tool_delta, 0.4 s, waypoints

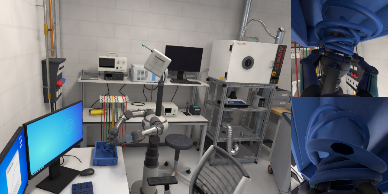R -281 960 1633, -31 92 -24, 74 39 56, 0, tips 0 23 70, 8 -8 90, -8 -4 93. L -261 905 1639, -58 49 65, -80 -18 -58, 52, tips 0 30 96, 8 -32 97, -8 -35 97. Camera 1756, 2 26 97, 100 -8 0

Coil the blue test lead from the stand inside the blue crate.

R500498497502500500500t500495500i500510505m500507502 L505500502504500492503t500506501i500500500m500505500
